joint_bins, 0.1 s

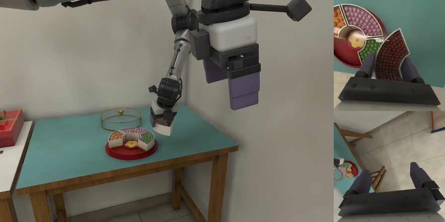R joints 50 21 -61 83 -121 82 -2, 558 -62 1220, 5 26 -96, 79 -60 -12, 94. L joints 3 42 -75 91 36 -72 35, 91 278 917, -40 18 -90, 41 91 0, 64. Torso joints 737. Base. Camera 736 -409 1317, -62 70 -35, 74 67 1

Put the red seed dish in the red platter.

128 128 128 128 128 128 128 255 124 126 133 128 131 129 139 160 128 128 128 128
